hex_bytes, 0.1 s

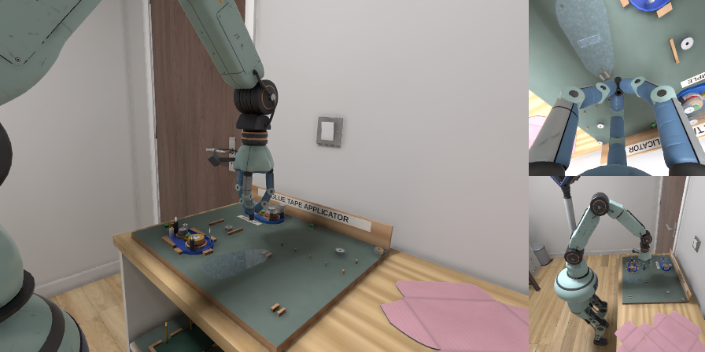R -20 223 631, 0 100 0, 27 0 96, 6, tips 0 -9 146, 11 6 146, -9 6 146. Base. Camera 357, 1 23 97, 100 -4 0

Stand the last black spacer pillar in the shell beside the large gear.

91F7E3806800800800FFF800800800800800800800800800800800800
